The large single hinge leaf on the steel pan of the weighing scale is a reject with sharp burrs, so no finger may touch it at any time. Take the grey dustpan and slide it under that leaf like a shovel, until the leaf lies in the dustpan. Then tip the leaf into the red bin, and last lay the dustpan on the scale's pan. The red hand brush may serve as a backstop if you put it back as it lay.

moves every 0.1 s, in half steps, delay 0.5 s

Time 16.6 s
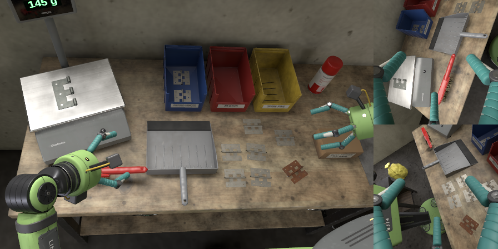C560 R603671349420560501493489599102e687692330 L474674326545565561572515432102e468676236

hold
R500496500 L500496500
R500486500e500484500 L500484500e500486500
R500468500e500468500 L500470500e500468500
R500452500e500452500 L500452500e500454500
R501440498e496442503 L500440500e497448505
R501436498e496440503 L500434500e498444508
R500446500e497448501 L500446500e499450502
R499450502e500450500 L500450500e500450500
R499450502e500448500 L500450500e500450500
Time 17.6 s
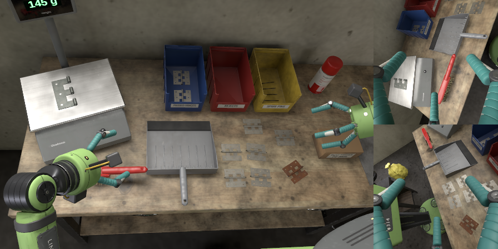C560 R603668349420560501493489599102e687689330 L474671326545565561572514432102e468674237

R500450500e500450500 L500450500e500450500
R500452500e500452500 L500452500e501450498
R500450500e500452500 L500450500e500450500
R500450500e500450500 L500450500e500450500
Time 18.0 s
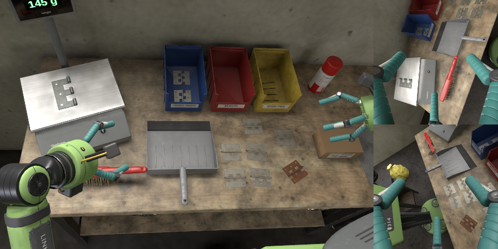C560 R603659348420560501493489599102e687679330 L474662326545565561572515432102e467665238

R500454500e503452499 L500454500e501452498
R500464500e504460497 L500464500e502456492
Re504476495 Le502470490
hold
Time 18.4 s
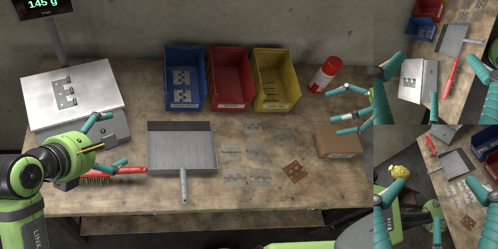C560 R603649349420560501493489599102e687671330 L474652326545565561572515432102e467656237

hold
hold
L510516502504496502500
L522536504508494502500
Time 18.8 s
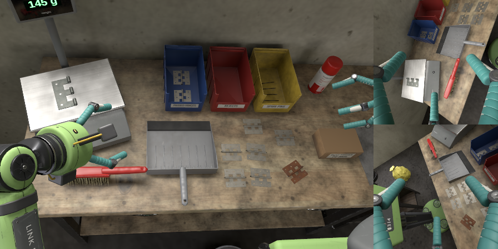C560 R603641349420560501493489599102e687662330 L474644326545565561572514432102e467648237

R501498498 L542564504516488503500
L554586508523484502500
L558602518527482504500
L554608530527482504500
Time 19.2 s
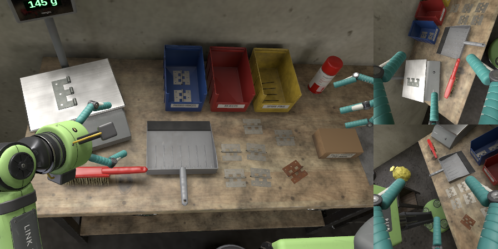C560 R603640349420560501493489599102e688661330 L474643326545565561572515432102e468646236

L546606548527482504500
L538602564527482504500
L530594574525482503500
L522586575523482502500
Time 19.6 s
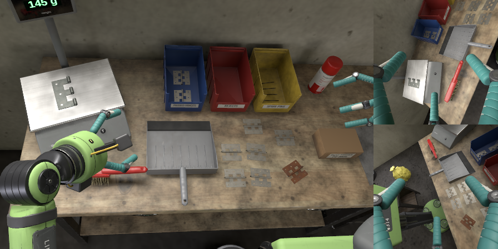C560 R603640349420560501493489599102e687661330 L479651327541562567575520436102e472647226

L514568560519484502500
L513548539514490502500
L516530523511496501500
L517522517509498500500e504410572
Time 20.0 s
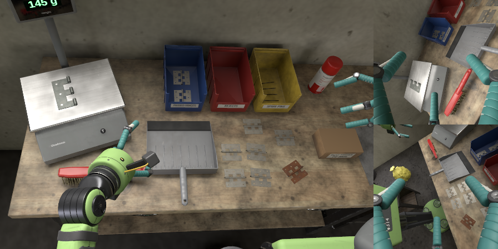C560 R603640348420560501493489599102e687661330 L488671334530550582581532451102e476650218

L513522515506498501500e503428574
L510524516506496501500e497456563
L508524517506496501500
L506524516506496501500
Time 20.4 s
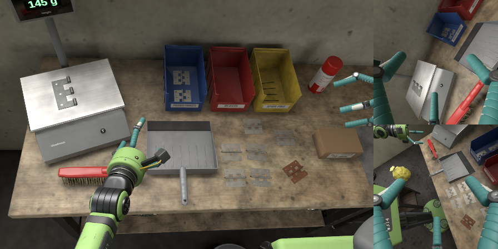C560 R603640349420560501493489599102e687661330 L491684345521540589585538463102e473640228

L507526514506494501460
L519546520514490502460
L533576524522484504460
L548596505525480503460
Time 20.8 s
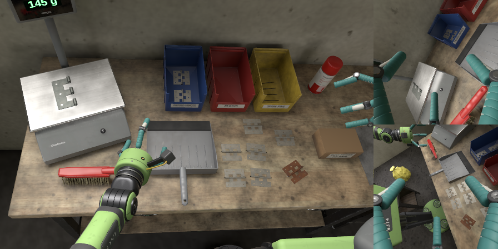C560 R603640349420560501493489599102e687661330 L494688348520536591585540466102e473627240

L554598475524480505500
L559580440522482504500
L563560413518486504500
L565548400516488503500
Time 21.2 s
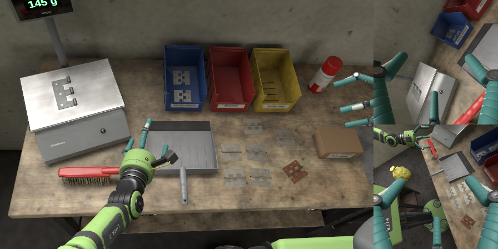C560 R603640349420560501493489599102e687661330 L495692351517532593586542470098e470629248

L564546397514490502500
L563546399515490501500
L562548401515490501500
L557562412513492501500
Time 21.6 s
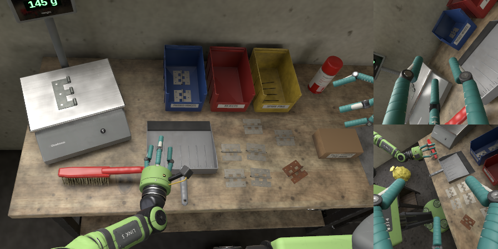C560 R603640349420560501493489599102e687661330 L504709349505517598587547487051e463652258

L549578428513492501500
L534582456
L519574483
L506548501
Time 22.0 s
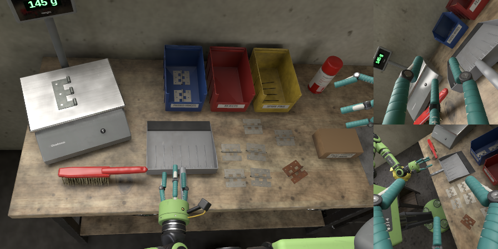C560 R603640349420560501493489599102e687661330 L516718331498508600587550498051e463671258

L500526504
hold
L500502500
hold
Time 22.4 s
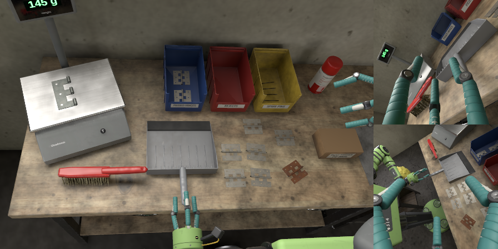C560 R603640348420560501493489599102e687661330 L524730317493501600586550506051e470692253

hold
L499516502
L498536504
L499556517
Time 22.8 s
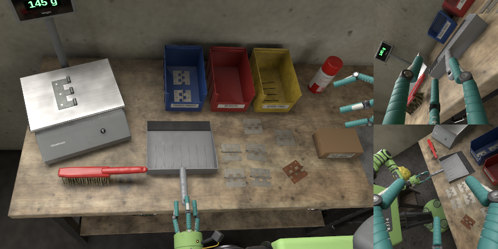C560 R603640349420560501493489599102e687661330 L525736317493500600586550506051e473696252

L498562532
L495548548
L494528559
L494510564
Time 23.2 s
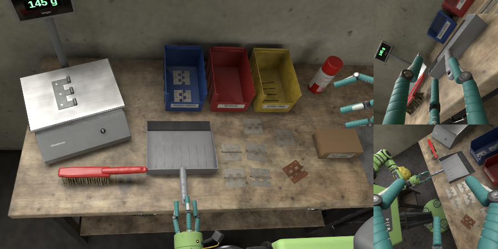C560 R603640349420560501493489599102e687661330 L525737317493500600586550506051e473696253

L496502565e501506531
L496500560
L496500556
L497500539
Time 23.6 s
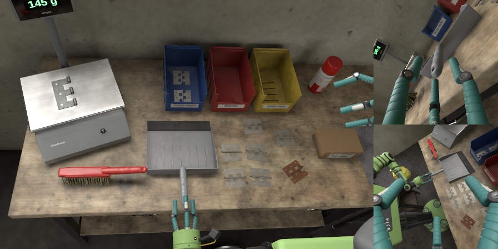C560 R603640349420560501493489599102e687661330 L525747322493500600586550506051e476702254

hold
hold
L500500500
L500500500500500500460
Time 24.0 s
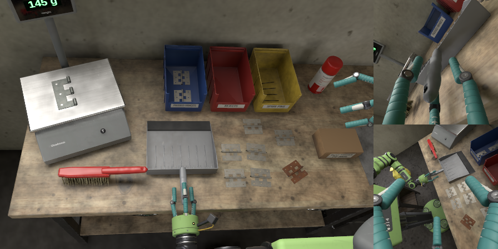C560 R603640349420560501493489599102e687661330 L524748333493500600586550506051e477703259

L500500500500500500460
L500500500500500500460
L500500500500500500463
hold
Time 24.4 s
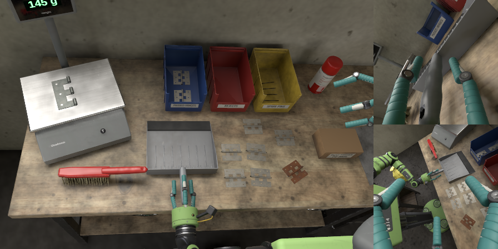C560 R603640349420560501493489599102e687661330 L523748338493500600586550506051e477704260

hold
hold
L510496502
L522492506
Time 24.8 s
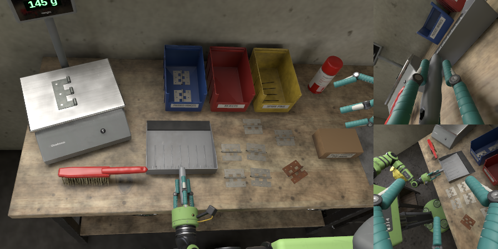C560 R603640349420560501493489599102e687661330 L523748338493500600586550506027e477704261

L531466510506500501500
L527434513511500501500
L519400511513500501500
L510382507511500501500
L492374503511500501500
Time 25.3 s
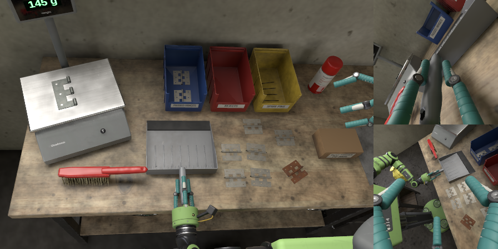C560 R603640349420560501493489599102e687661330 L524748338493501600586550506026e477704260

L471378504509498500500
L438404506506494501500
L406434507504490500500
L382464502502486501500
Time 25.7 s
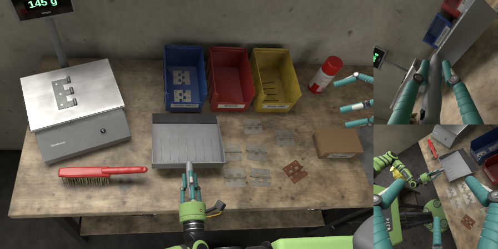C560 R603640349420560501493489599102e687661330 L529736340493498600586550507026e477704261

L372482495500484500500
L369490483500484500500
L371492468498484499500
L377492456498484499500
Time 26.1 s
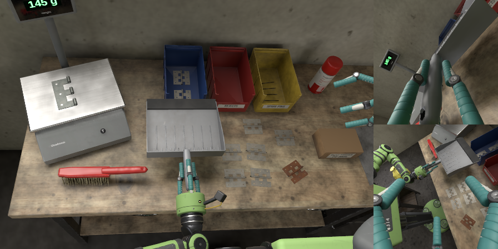C560 R603640349420560501493489599102e687661330 L522717341491496599586550510026e470692261

L380494446498482499500
L382496440497482501500
L381496438497482501500
L381496438497482501500e506436496
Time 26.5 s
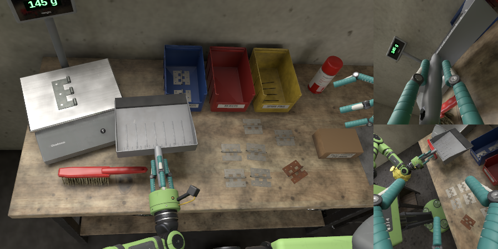C560 R603640349420560501493489599102e687661330 L500714340482497598585550517026e464672259

L381494438498482499500e509450491
L384498446498484499500e507458494
L387500458496484500500e507466494
L409508491496488500500e503486499
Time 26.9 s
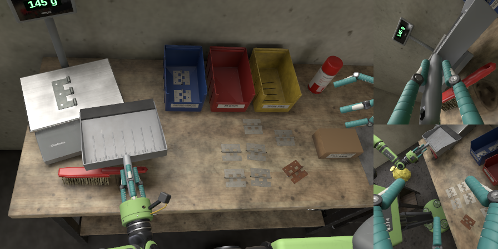C560 R603640349420560501493489599102e687661330 L479713331473500596584550523026e463655258

L436516523494492499500
L467526533
L486530524496500498500
L498524510498500499500
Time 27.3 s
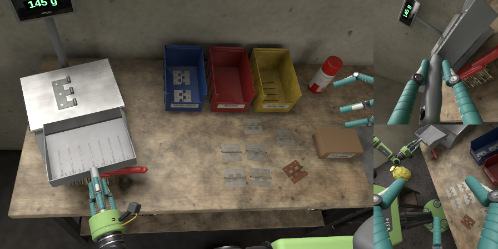C560 R603640349420560501493489599102e687661330 L458713321464503593582550530026e464644258

L501512503
hold
hold
hold
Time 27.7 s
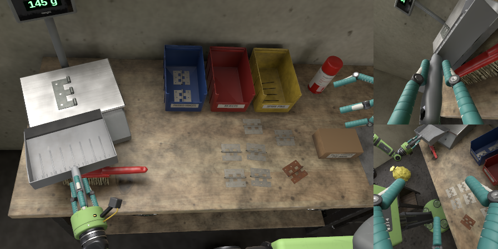C560 R603640349420560501493489599102e687661330 L447716323460508591581550531026e464642257

L486502567
L474502629
L466498672
L469498660
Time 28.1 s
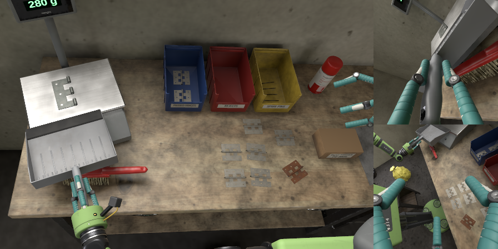C560 R603640349420560501493489599102e687661330 L447718324460508591581550531026e464645257

L480498608
L491498551
hold
hold
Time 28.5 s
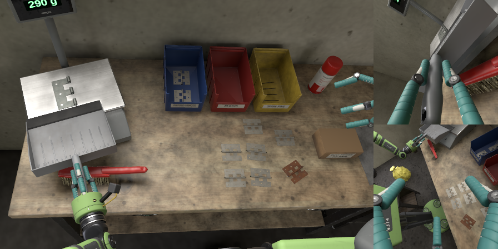C560 R603640348420560501493489599102e687661330 L446718333460508591581550531026e463648258

hold
L514502527502492501500
L536500532502482501500
L556502542502470501500
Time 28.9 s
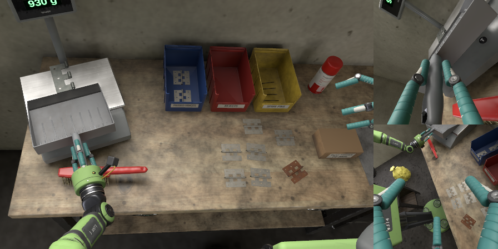C560 R604639347420560501493489599102e687661330 L442718351460509591581550531026e462657259

L565502546502464501500
L567502551502462501500
L561502553502464501500
L538504542500474500500
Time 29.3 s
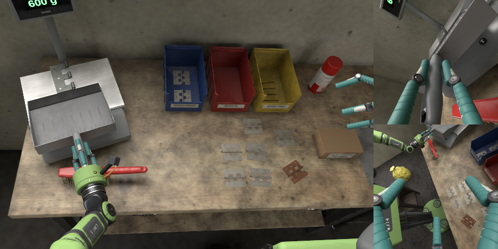C560 R604640347420560501493489599102e687661330 L443718352459509591581550531026e462657259

L514504531
L500504513501496498500
hold
hold
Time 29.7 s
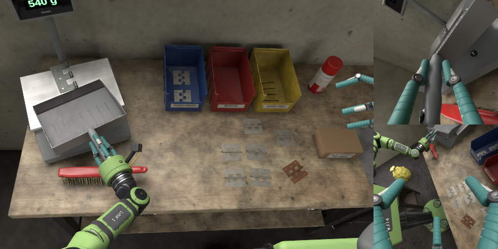C560 R604640348420560501493489599102e687661330 L457718358440509580572551548026e463669262

hold
hold
L495500520502500501500
L489500537
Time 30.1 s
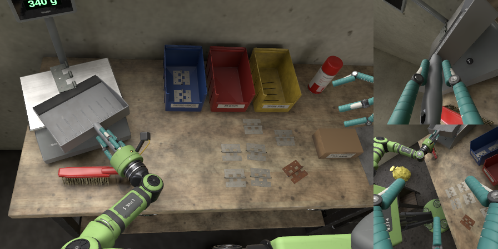C560 R603640350420560501493490599102e687661330 L459719363434508574567551554026e466681267

L483500554
L482500562502500501500
L481500568
L480500570504500502500
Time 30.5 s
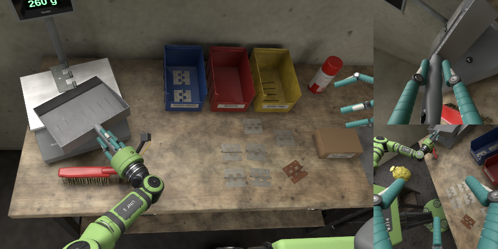C560 R603640349420560501493489599102e687661330 L460718362434509574567550554026e466680267

L480498570
L481498568
L483498560
L486498553
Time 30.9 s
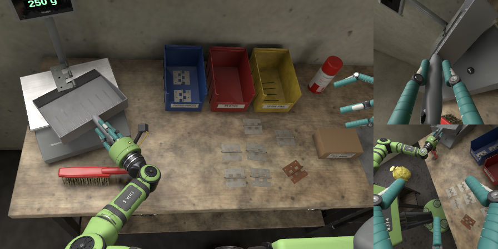C560 R603640348420560501493489599102e687661330 L457719371434508574567551554026e468685270

L491498533502502501500
hold
hold
hold
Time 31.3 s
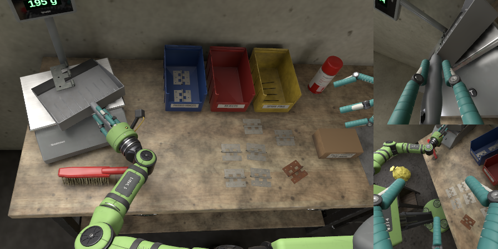C560 R603640349420560501493489599102e687661330 L453719384433507574567550555026e471691277

hold
hold
hold
hold
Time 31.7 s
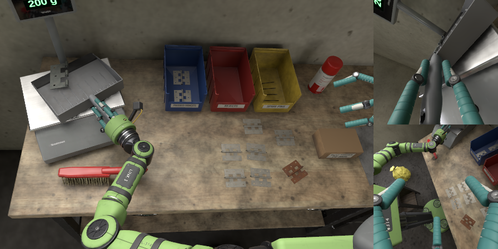C560 R603640349420560501493489599102e687661330 L452719389434507574567550555026e474693282

hold
L503496495506500505500
L506494492511500510500
L508494488516500514500
L510490483520500518500
L518486458522500519500
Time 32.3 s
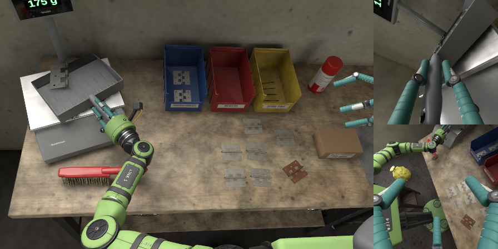C560 R603640349420560501493489599102e687661330 L452719389434507575567550555026e474693282

L526478430520500518500
L531474406520500518500
L536470395520502518500
L548470394523504517500
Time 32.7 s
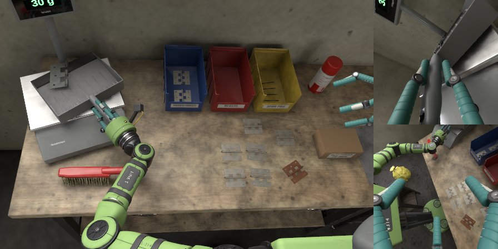C560 R603640349420560501493489599102e687661330 L452719389434504575566550556026e474694281

L564468402523510517500
L585470414527518517500
L603472427529524518500
L618474438532530517500
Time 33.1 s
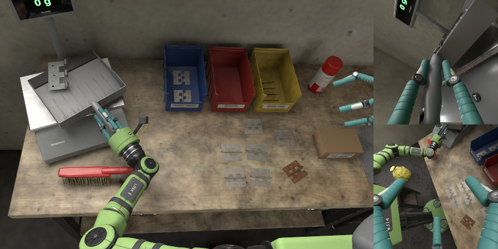C560 R603640349420560501493489599102e687661330 L456717378434488574561550562026e473694275

L624474448530532516500e511524494
L626474458531534514500
L624474468533534515500
L624472476533534515500
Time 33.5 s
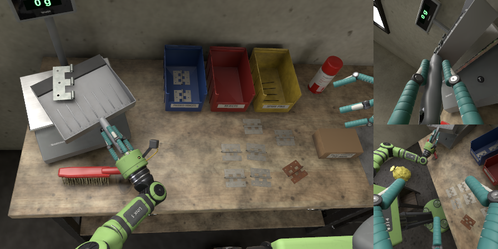C560 R603640349420560501493489599102e687661330 L464713363439476575560548564026e470690267

L617474482530534516500
L600476490526528515500
L576480494522522510500
L546486497
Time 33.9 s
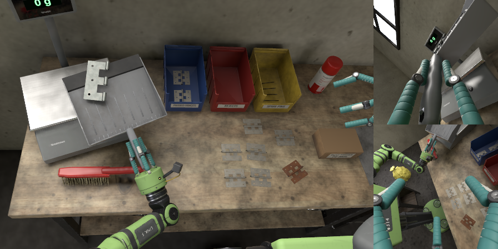C560 R603640349420560501493489599102e687661330 L487708351458456579568543560026e471694264

L520490500507506503500
hold
hold
hold
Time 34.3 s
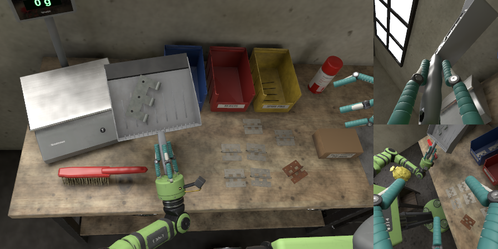C560 R603640349420560501493489599102e687661330 L507704348479440577576539552026e475700266

L522500501497502501500
L546500506491506500500
L583502512479510497500e515520511
L607502517473514496500e524528516
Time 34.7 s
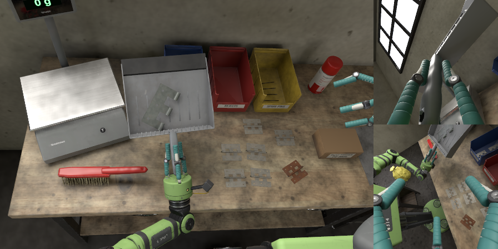C560 R603640349420560501493489599102e687661330 L513703348484436576578539549026e476702267

L624500523469516496500e532538522
L630500530466518497500e543544527
L627498540466518497500e549548536
L622500546463518498500e557548544
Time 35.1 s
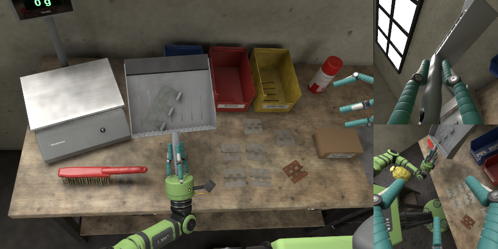C560 R603640349420560501493489599102e687661330 L516703348485439578579540547026e476703267

L615502556463516498500e562544556
L607502564462516500500e564536566
L598500568464514501500e564526575
L585494569464514501500e562514580
